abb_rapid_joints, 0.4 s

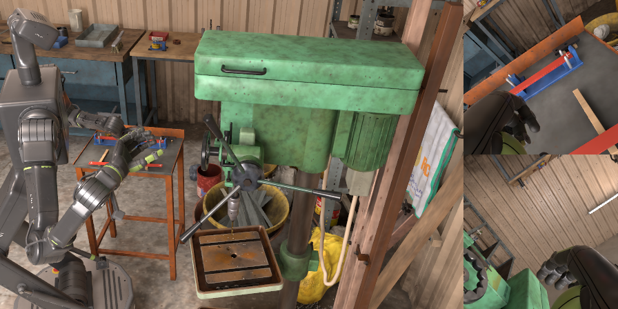R joints -5 42 61 117 -52 76 39, 352 -406 1237, 94 19 27, -16 98 -12, 60, tips 15 9 124, 21 84 125, 4 84 125, -12 85 122, -27 87 109. L joints 2 40 -37 127 -4 -114 112, 325 287 797, 8 -1 -100, -32 -95 -1, 14, tips 17 -26 107, 17 -68 107, 6 -43 74, -10 -40 66, -22 -39 59. Torso joints 447. Base. Camera 230 -1418 1864, 27 80 -54, 95 -29 4
T_ROB_R: MoveAbsJ [-4.8,41.9,61.2,117.0,-51.8,76.1,39.5], vmax, fine, tool0;
T_ROB_R: g_MoveTo 59.6;
T_ROB_R: Set_thumb [14.9,9.5,124.3];
T_ROB_R: Set_index [20.7,83.7,125.1];
T_ROB_R: Set_middle [4.1,84.5,125.5];
T_ROB_R: Set_ring [-12.2,84.7,121.9];
T_ROB_R: Set_little [-27.4,86.6,109.2];
T_ROB_L: MoveAbsJ [2.5,39.6,-37.2,126.6,-4.4,-113.6,111.7], vmax, fine, tool0;
T_ROB_L: g_MoveTo 14.4;
T_ROB_L: Set_thumb [17.1,-26.1,106.6];
T_ROB_L: Set_index [17.3,-67.7,107.5];
T_ROB_L: Set_middle [6.5,-43.3,74.0];
T_ROB_L: Set_ring [-9.7,-39.8,66.4];
T_ROB_L: Set_little [-21.7,-39.1,59.3];
Set_torso [446.6];
Set_base [0.0,0.0,0.0];

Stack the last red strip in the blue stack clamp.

T_ROB_R: MoveAbsJ [-4.8,41.9,61.1,116.9,-51.8,76.1,39.4], vmax, fine, tool0;
T_ROB_R: g_MoveTo 59.8;
T_ROB_R: Set_thumb [14.9,9.9,124.2];
T_ROB_R: Set_index [20.9,83.4,125.0];
T_ROB_R: Set_middle [3.9,83.8,125.2];
T_ROB_R: Set_ring [-12.2,84.1,121.8];
T_ROB_R: Set_little [-27.3,86.6,109.2];
T_ROB_L: MoveAbsJ [2.1,37.6,-39.0,123.6,-6.6,-111.7,112.6], vmax, fine, tool0;
T_ROB_L: g_MoveTo 14.3;
T_ROB_L: Set_thumb [17.0,-26.2,106.5];
T_ROB_L: Set_index [17.3,-67.6,107.4];
T_ROB_L: Set_middle [6.5,-43.4,73.8];
T_ROB_L: Set_ring [-9.7,-39.9,66.0];
T_ROB_L: Set_little [-21.6,-39.1,59.3];
